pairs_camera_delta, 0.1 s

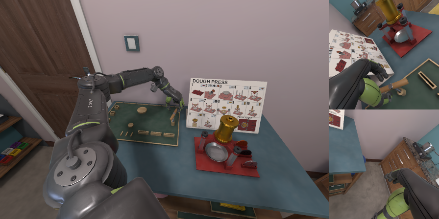R 498 291 150, 0 79 62, 78 -39 50, 96, tips 15 -12 123, 21 106 124, 4 106 125, -13 107 122, -28 104 102. L 54 0 717, 0 79 62, -97 -14 17, 33, tips 15 -23 124, 24 -71 125, 6 -71 125, -10 -40 66, -22 -39 59. Base. Head 51 38. Camera 573, 0 -79 -62

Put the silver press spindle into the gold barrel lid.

R: position x=+0 y=+0 z=+0 | L: position x=+1 y=+5 z=+3 rotation rx=-0.1 ry=+5.5 rz=+4.3 grip=-6 thumb thumb_x=+0 thumb_y=-4 thumb_z=+0 index index_x=+0 index_y=+4 index_z=+0 middle middle_x=+0 middle_y=+4 middle_z=+0 ring ring_x=+0 ring_y=+0 ring_z=+0 little little_x=+0 little_y=+0 little_z=+0 | base forward=+0 left=+0 turn_left=+0.0
